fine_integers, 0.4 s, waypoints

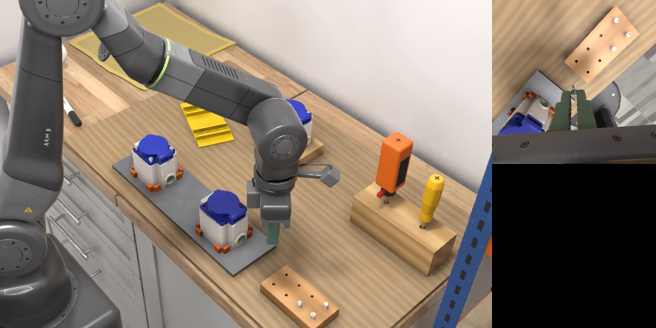R 413 -247 137, 0 0 -100, -66 -76 0, 7. Base. Camera -133 -793 991, 49 56 -67, 75 -66 1
41286,-24741,13734,29411,-10973,4,743,0,0,0

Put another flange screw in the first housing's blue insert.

38891,-9907,16043,29446,-10985,-15,471,-1,-25,-1
